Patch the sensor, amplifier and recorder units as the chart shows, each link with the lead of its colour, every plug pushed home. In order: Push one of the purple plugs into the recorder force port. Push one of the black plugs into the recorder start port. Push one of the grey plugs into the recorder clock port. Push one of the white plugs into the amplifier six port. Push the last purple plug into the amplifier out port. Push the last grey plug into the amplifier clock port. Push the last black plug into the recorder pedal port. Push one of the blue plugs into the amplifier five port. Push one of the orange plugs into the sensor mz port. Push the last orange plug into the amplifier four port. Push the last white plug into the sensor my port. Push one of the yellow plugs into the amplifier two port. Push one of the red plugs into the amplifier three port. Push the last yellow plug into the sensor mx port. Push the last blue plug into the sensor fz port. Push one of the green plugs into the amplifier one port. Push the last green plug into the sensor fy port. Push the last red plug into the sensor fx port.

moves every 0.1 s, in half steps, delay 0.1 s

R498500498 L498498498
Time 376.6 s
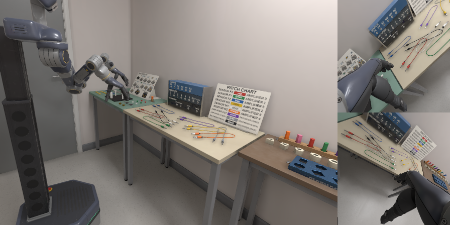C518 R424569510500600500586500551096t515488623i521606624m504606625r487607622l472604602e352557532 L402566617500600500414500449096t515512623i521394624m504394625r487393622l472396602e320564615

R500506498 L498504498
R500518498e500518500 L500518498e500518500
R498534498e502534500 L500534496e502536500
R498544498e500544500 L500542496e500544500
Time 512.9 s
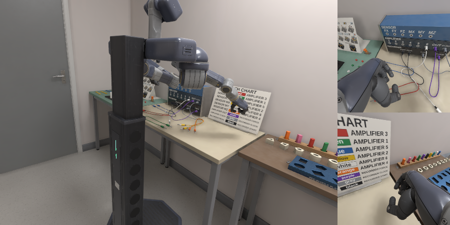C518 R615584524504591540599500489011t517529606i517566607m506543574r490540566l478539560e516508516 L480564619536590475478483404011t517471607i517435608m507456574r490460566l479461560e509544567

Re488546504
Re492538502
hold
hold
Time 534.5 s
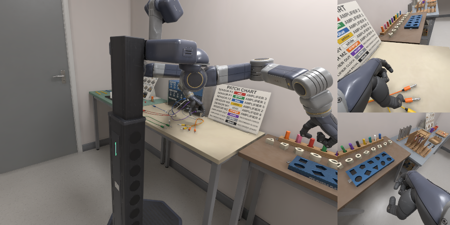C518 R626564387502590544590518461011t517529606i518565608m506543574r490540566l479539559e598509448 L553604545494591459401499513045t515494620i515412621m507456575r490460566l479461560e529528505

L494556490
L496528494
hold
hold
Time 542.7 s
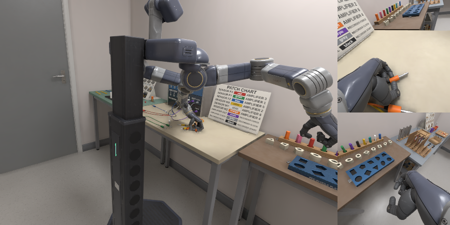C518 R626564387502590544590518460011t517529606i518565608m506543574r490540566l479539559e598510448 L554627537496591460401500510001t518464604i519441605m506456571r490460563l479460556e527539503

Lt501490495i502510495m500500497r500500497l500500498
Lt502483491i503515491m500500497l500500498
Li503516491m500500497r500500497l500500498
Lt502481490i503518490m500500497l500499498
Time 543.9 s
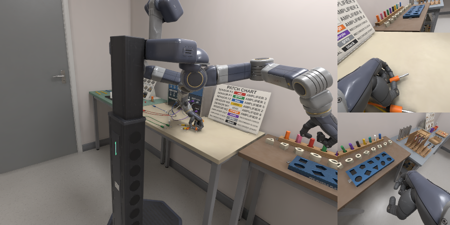C518 R626564387502590544590518460011t517529606i518565608m506543574r490540566l479539559e598510448 L553621538496591460400500509000t518463605i518441607m507455563r490457556l478458551e527533500

L490426522500482502500r500499499l500500499e502454490
L486446538500472504500t501489495i502511494e502464500
L484460544498466504500t502490495e504468508
L482470546498464502500t501492496i501508496m500501501l500500501e506474510
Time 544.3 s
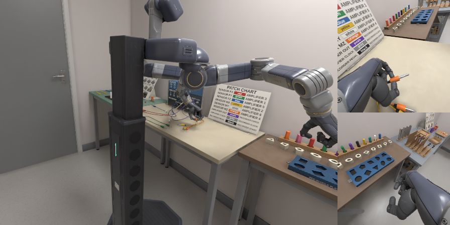C518 R626564387502590544590518460011t517529606i518565608m506543574r490540566l479539559e598509448 L552606544501592460400498493001t517464605i518441607m506454562r490457555l478458550e528524500

Re500506500 L482474544500464504500e502476508
L484472544500464504500
L484474544498466504500
L484476544498466504500
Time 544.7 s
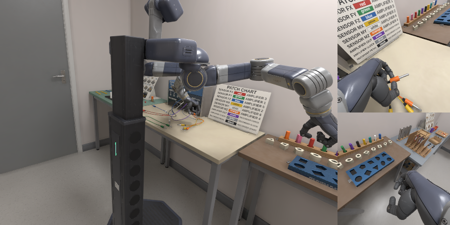C518 R626564387502590544590518460011t517529606i518565608m506543574r490540566l479539559e598510448 L549600554510591460406495466001t518464605i518441607m507455562r490457555l477458551e528519502

L484478544498464504500
L482478544498464502500e500476510
L482476544500466502500e500470506
L482478542498466504500
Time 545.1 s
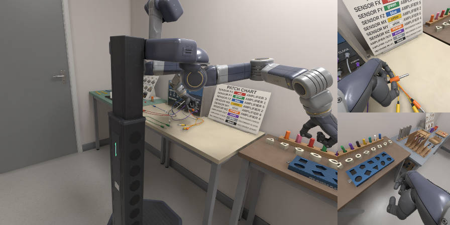C518 R626564387502590544590518460011t517529606i518565608m506543574r490540566l479539559e598510448 L546595564518591463419492442001t518464605i518441607m507455563r490457555l477458551e528513504

L484478542498464504500
L484478544498464502500
L484478542498466502500
L482480544498464502500
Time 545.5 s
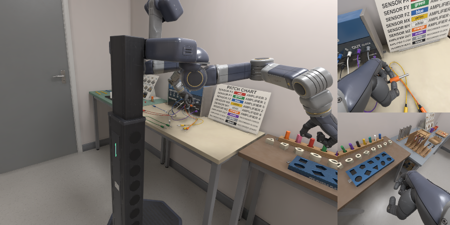C518 R626564387502590544590518460011t517529606i518565608m506543574r490540566l479539559e598510448 L543590574526591467438489422001t518464605i518441607m507455563r490457555l477458551e528509505

L482480544496464502500e498490504
L484480542496464502500e500504496
L484480542498466502500
L484480542498466502500
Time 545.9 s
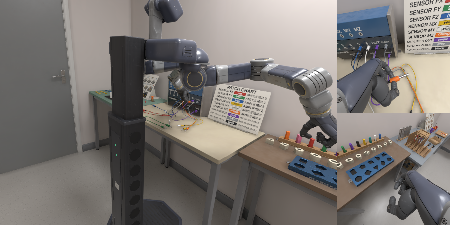C518 R626564387502590544590518460011t517529606i518565608m506543574r490540566l479539559e598510448 L541586583533590473462486408001t518464605i518441607m507455563r490457555l477458551e528508505

L484480544496464500500e500498506
L484478542496464500500e502514502
L482478542498464502500
L484480542498464500500
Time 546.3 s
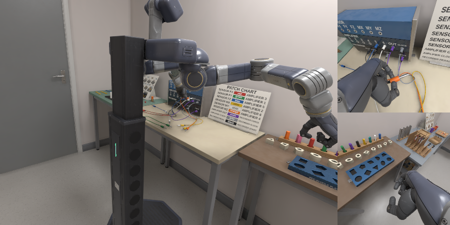C518 R626564387502590544590518460011t517529606i518565608m506543574r490540566l479539559e598510448 L538581593538590480489483402001t518464605i518441607m507455563r490457555l477458551e528509506

L484480544496464500500
L484478544496466500500
L484478542496466498500
L484478542496464498500
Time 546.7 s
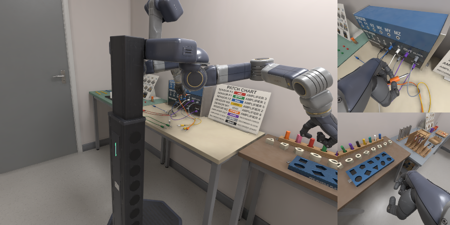C518 R626564387502590544590518460011t517529606i518565608m506543574r490540566l479539559e598510448 L535577603543590489515480403001t518464605i518441607m507455563r490457555l477458551e528507510

L484478542496464500500e502498518
L484478542498464500500e502504522
L484480544498464498500e504512522
L488484546496464498500e504514532
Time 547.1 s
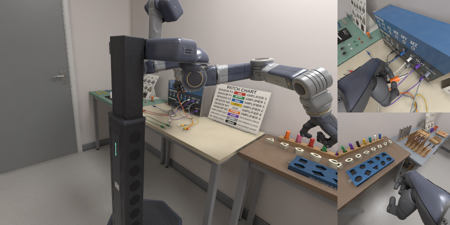C518 R626564387502590544590518460011t517529606i518565608m506543574r490540566l479539559e598510448 L532572613545589499541478412001t518464605i518441607m507455563r490457555l477458551e529508515

L492490550496464498500
L498500552498466498500i502509495l501500500
L516524552498476498500t502489494i503511493r500500501
L534546550500488498500t502491496i502509495
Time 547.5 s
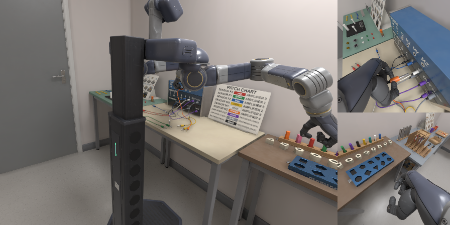C518 R626564387502590544590518460011t517529606i518565608m506543574r490540566l479539559e598510448 L532571625545589508562475426001t518464605i519441607m507455563r490457555l478458551e530514524

L538538542500496498500t502489494i501511493e498530544
L532518532t502487493i500513492
L516504516r500500499
L502500504t501492497i501508496m500500499
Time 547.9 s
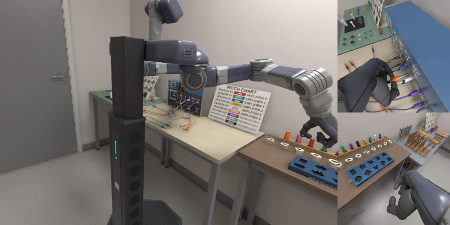C518 R626564387502590544590518461011t517529606i518565608m506543574r490540566l479539559e598511448 L540578634546588509564474428001t518464605i520441607m507455563r490457556l478458551e529519531

hold
hold
Lm500500501
hold
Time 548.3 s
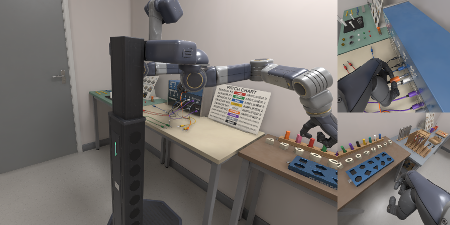C518 R626564387502590544590518460011t517529606i518565608m506543574r490540566l479539559e598511448 L541578634546588510564474428001t518464606i518441607m507455562r490457555l478458551e529519531

hold
L502498500
L506496502
L506496504
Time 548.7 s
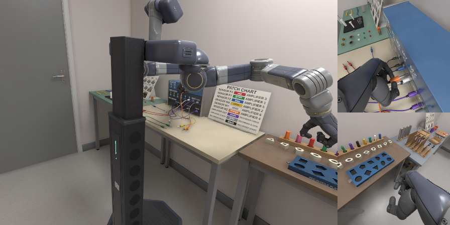C518 R626564387502590544590518460011t517529606i518565608m506543574r490540566l479539559e598511448 L541578634546588510564474428001t518464606i518441607m507455563r490457555l478458551e529519531

L506498506
L506498506498500502500
L504498506498498502500
L502498506
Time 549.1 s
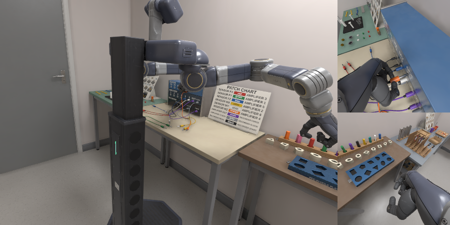C518 R626564387502590544590518460011t517529606i518565608m506543574r490540566l479539559e598511448 L543578635545589509565475428001t518464606i518441607m507455563r490457555l478458551e529520533

L502498504
L502498504498500500500
L502500506
L504500508500500500500
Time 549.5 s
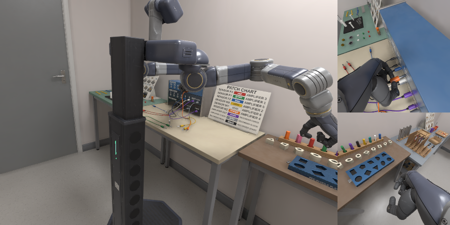C518 R626564387502590544590518460011t517529606i518565608m506543574r490540566l479539559e598511448 L544578636545589508565474429001t518464606i518441607m507455563r490457555l478458551e529520534

L506498506t502491496i502509495
L504498504t502489494i502511493
L504500504t503487493i503513492
Lt503485491i503515490
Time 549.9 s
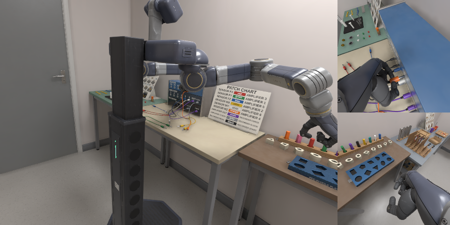C518 R626564387502590544590518460011t517529606i518565608m506543574r490540566l479539559e598511448 L545577637544589509565474429001t517464605i518441607m507455563r490457555l478458551e529521535

Lt504483490i504517489
Lt503481488i504518487
hold
Lt503480488i504519487
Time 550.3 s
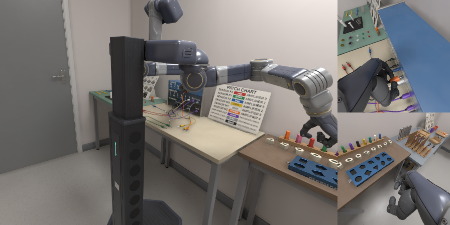C518 R626564387502590544590518461011t517529606i518565608m506543574r490540566l479539559e598511448 L546578637544589509565474429001t518464605i518441607m507455563r490457555l478458551e529521535

hold
hold
L502498504
L504498506
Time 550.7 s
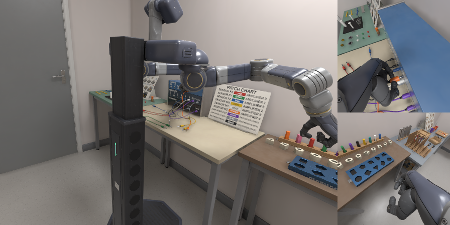C518 R626564387502590544590518460011t517529606i518565608m506543574r490540566l479539559e598511448 L546577637545589509565474429001t518464605i519441607m507455563r490457555l478458551e529521535

L506500508
L510500510
L512500510
L514500512
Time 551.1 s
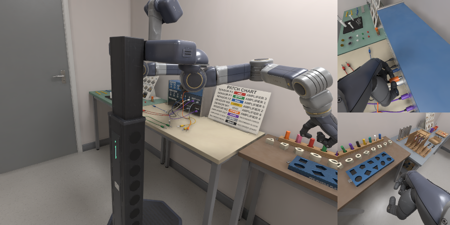C518 R625564387502590544590518461011t517529606i518565608m506543574r490540566l479539559e598511448 L546577638544589509566474429000t516463605i519441607m507455563r490457555l478458551e528522537

L516500516
L518498518
L522498520
L520500520
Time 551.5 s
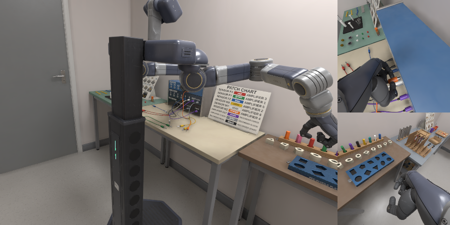C518 R625564387502590544590518461011t517529606i518565608m506543574r490540566l479539559e598511448 L548577639544589509566474429000t514463605i519441607m507455563r490457555l478458551e528523540

L512500512
hold
hold
hold
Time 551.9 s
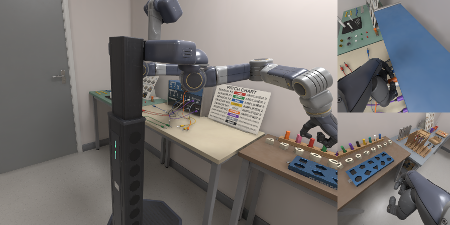C518 R625564387502590544590518461011t517529606i518565608m506543574r490540566l479539559e598511448 L549577640544589509566474429000t514463605i519441607m507455563r490457555l478458551e528523540

L504500504t504488494i502513493e500492502
L500500500t501498499i501503499
L498498498t500501500i500499500
L498494496t500503500i500497500
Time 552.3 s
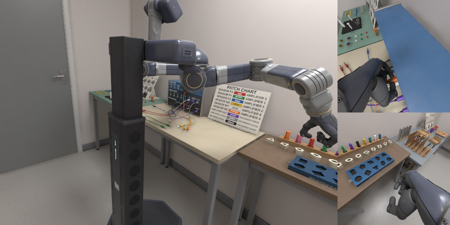C518 R626564387502590544590518460011t517529606i518565608m506543574r490540566l479539559e598511448 L549577640545589509566474429001t513464605i518441607m507455563r490457555l478458551e528522539

L490474490t500504502i500496500
L476450478500502500500t500504501i500497500
L464440458502512500500t500503500i499497500m500500501r500501501l500501501e506456458
L460444440502524502500t502503500m500501505r500502504l500502504e504446442
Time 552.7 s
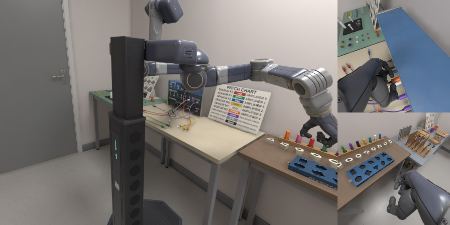C518 R626564387502590544590518460011t517529606i518565608m506543574r490540566l479539559e598510447 L546570637545589508564475427008t513468606i518436607m507455563r490457555l478458551e529515533

L468466430502538502500t503502500m500500506l500501503e498444442
L478490430504548502500t503505501i500496500m500500506r500502506l501502505e494450446
L486504434504552504500t501512502i499488500m500500506r500500504l501500503e496472454
L490510436504554504500t499515508i498481510m500501505r500500503l500500503e502506462
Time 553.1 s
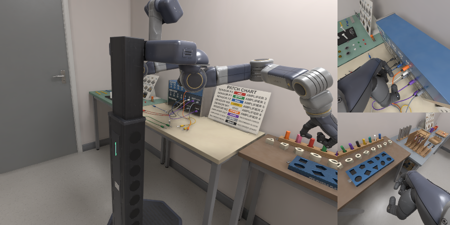C518 R626564387502590544590518460011t517529606i518565608m506543574r490540566l479539559e598510448 L540564621545589497539478411014t516473606i517432608m506456570r490459561l478460555e528505520

L492514438506556502500t497518514i498485513r500500502l500500502e502514470
L494516440506556500500t498512511r500500502e502516478
L496520440504554500500i500496505m500500501r500500502l500500501e504522482
L498526442504554500500t499502501i500498501r500500502l500500501
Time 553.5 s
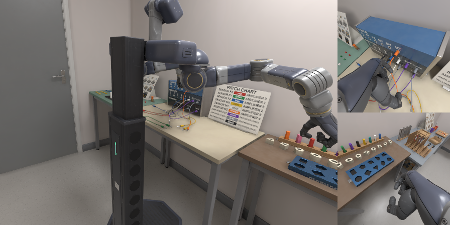C518 R626564387502590544590518460011t517529606i518565608m506543574r490540566l479539559e598511448 L539568607539590483499482402041t514492619i515415620m506457574r490459564l478460558e529509513

L500532444504554498500t500501501
L500536444506556498500t501501501r500501501
L502540446506556498500
L506544446504554496500l501501501
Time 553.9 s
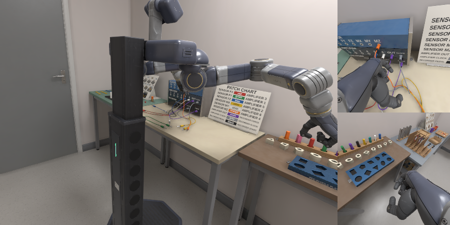C518 R626564387502590544590518460011t517529606i518565608m506543574r490540566l479539559e598511448 L539575594530591472459486410044t514494621i515413621m506456574r490460566l478460559e529512513

L506544446502554496500e504520512
L504544448502554496500e504520514
L504542448504554494500e504526510
L504540446502554494500e504530506
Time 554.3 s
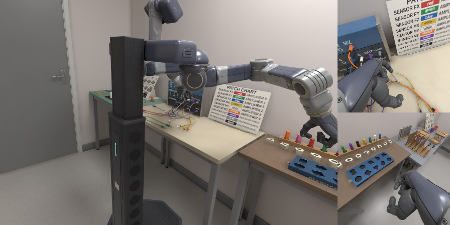C518 R626564387502590544590518460011t517529606i518565608m506543574r490540566l479539559e598510448 L541585581519591464425490434044t515494621i515413621m506456574r490460566l479461560e530517515

L506536444502554496500e502528504
L504534446502554496500e502526502
L504532444500554494500e500514506
L504530444500554494500e502514502
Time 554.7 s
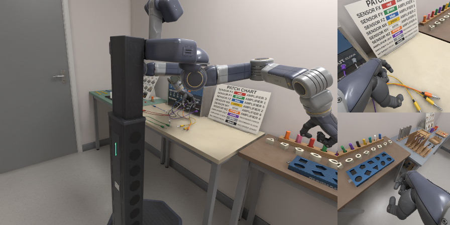C518 R626564387502590544590518460011t517529606i518565608m506543574r490540566l479539559e598510448 L542593569506592460405494470044t515494621i515413621m506456574r490460566l479461560e530523516

L504530444500554494500
L502536442498552494500
L500546444498548494500
L500556450500540496500
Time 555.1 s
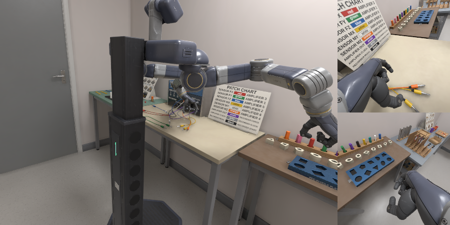C518 R626564387502590544590518460011t517529606i518565608m506543574r490540566l479539559e598510448 L543601556494591460401498511044t515494621i515413621m506456574r490460566l479461560e530530513

L498558466500524498500e496532494
L496552482498510498500
L496532494
hold
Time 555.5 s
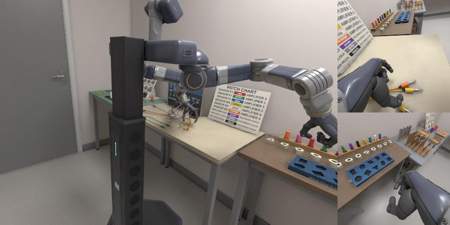C518 R626564387502590544590518460011t517529606i518565608m506543574r490540566l479539559e598511448 L542613549489591460404500527044t515494621i515413621m506456574r490460566l479461560e529536513

hold
hold
L504498480500498492500
L508502460496498482500
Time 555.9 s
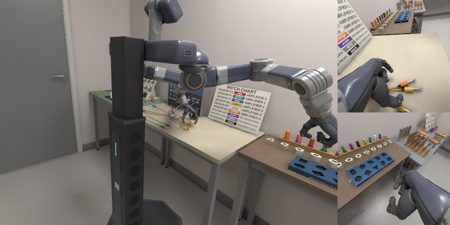C518 R626564387502590544590518460011t517529606i518565608m506543574r490540566l479539559e598511448 L543614547492591460404503526044t515494621i515413621m506456574r490460566l479461560e529536511

L510508448496498478500
L508516444496498478500
L504526462496500486500e498506492
L498530486
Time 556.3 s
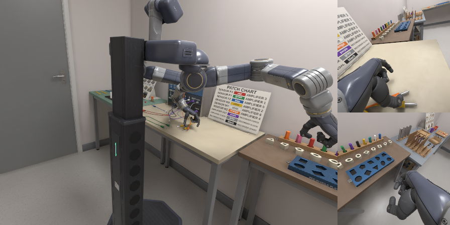C518 R626564387502590544590518460011t517529606i518565608m506543574r490540566l479539559e598511448 L546618537505590457405517525044t515494621i515413621m506456574r490460566l479461560e528537507

L488520502
L482506510
L480500520
L482498528
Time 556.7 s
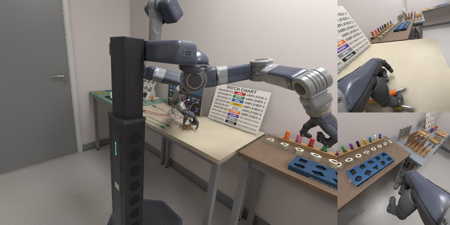C518 R626564387502590544590518460011t517529606i518565608m506543574r490540566l479539559e598511448 L543620539505590457405517525044t515494621i515413621m506456574r490460566l479461560e528540509

L486498530
L488500526
L492500514
Lt498500500
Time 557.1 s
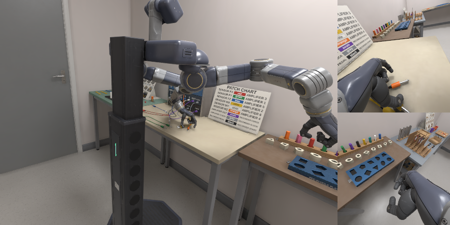C518 R626564387502590544590518460011t517529606i518565608m506543574r490540566l479539559e598511448 L541620544505590457405517525044t515494621i515413621m506456574r490460566l479461560e528542514

Lt500500499
hold
hold
hold
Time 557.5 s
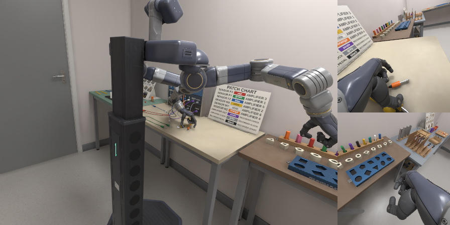C518 R626564387502590544590518460011t517529606i518565608m506543574r490540566l479539559e598511448 L541620544505590457405517525044t515494620i515413621m506456574r490460566l479461560e528542514

hold
Lt500499498i500503496
L498500500t500495499i500504500
L498502500502500502500t501485498i501514499m500500498r500499498l500499498
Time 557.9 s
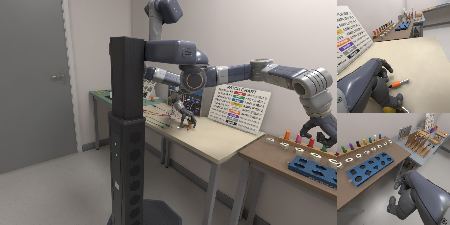C518 R626564387502590544590518460011t517529606i518565608m506543574r490540566l479539559e598511448 L541620544505590457405517525041t515492619i515416619m506456574r490460566l479461560e528542514

L498504500502500504500t500497494i500504493m499500500r499500500l500499500
L498504500502500504500t500500492i500500492
L500504502502500506500i499496492m500500501r500500501l500501501
L500506502502500508500t500498493i500501494
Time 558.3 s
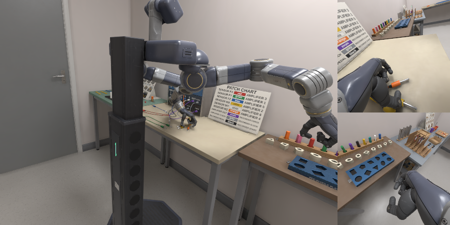C518 R626564387502590544590518460011t517529606i518565608m506543574r490540566l479539559e598511448 L541621544501591458404513526034t515487611i515420612m506456574r490460566l479461559e528542512

L500508500502500508500t501496495i501504496
L498510500504502510500t501495496i501504498
L498512500504502512500t501496499i501504500
L500512500504500510500t500495500i500505500e500496496
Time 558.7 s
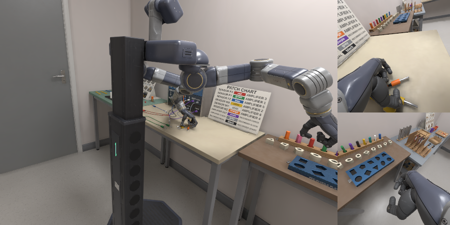C518 R626564387502590544590518460011t517529606i518565608m506543574r490540566l479539559e598511448 L541624544494592461404505527026t517482606i516425608m506456574r490460566l479461560e527542510

L500514502502500510500i500505500
L498516502t498497500i500505500
L498518502t498493500i501505500
L496520502t497491501i501505500
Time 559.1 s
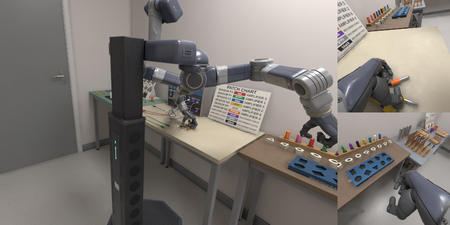C518 R626564387502590544590518460011t517529606i518565608m506543574r490540566l479539559e598510448 L542625544489592462404499527019t522478606i517431608m506456574r490460566l479461560e528542510

L496520500t495499501i501505500
Lt493498501i500505500
Lt493498501i500505500
L494518502t493496501i500505500
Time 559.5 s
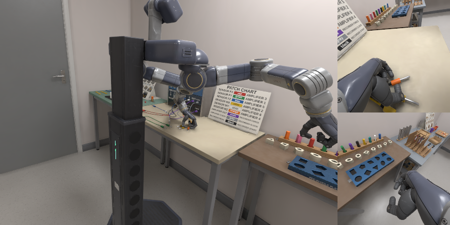C518 R626564387502590544590518460011t517529606i518565608m506543574r490540566l479539559e598511448 L542625544488592462404498526013t524475606i518437608m506456574r490460566l479461560e527542510

Lt494495501i501505500
Lt493495501i501505500
Lt493495501i501505500
Lt492495500i500505500
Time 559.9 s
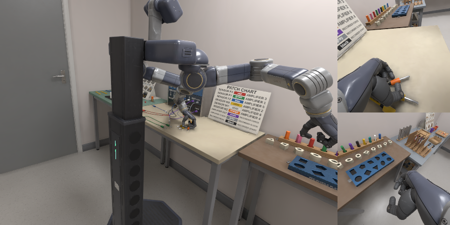C518 R626564387502590544590518460011t517529606i518565608m506543574r490540566l479539559e598511448 L542625544488592462404498526007t525472606i519442608m506456574r490460566l479461560e527542510

Lt492495500i500505500
Lt492495500i500505500
Lt493493497i501506496m500500499r500500499l500499499
Lt494485492i503514490m500500497r500500497l501499498
